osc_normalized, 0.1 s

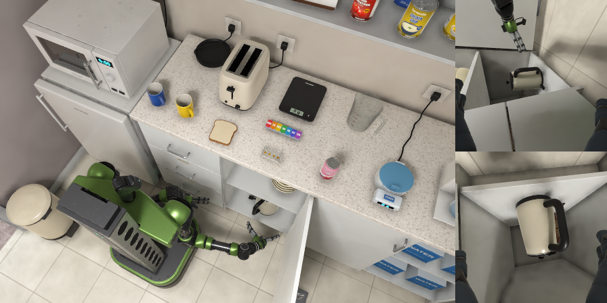R 361 -592 257, 89 13 -44, -10 99 8, 126, tips 0 -103 127, 12 98 131, -12 101 129. L 306 -198 352, 30 -86 -42, -9 41 -91, 126, tips 0 103 127, 12 -101 130, -12 -101 130. Camera -250 -678 2430, 41 22 -88, 45 -89 -1

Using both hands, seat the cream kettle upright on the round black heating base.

[0.104, -0.041, -0.029, -0.006, -0.008, -0.002, -1.00, 0.000, 0.000, 0.000, 0.000, 0.000, 0.000, 0.000, 0.000, 0.000, 0.000, 0.000, 0.000, 0.000, 0.000, 0.000, -1.00, 0.000, 0.000, 0.000, 0.000, 0.000, 0.000, 0.000, 0.000, 0.000]
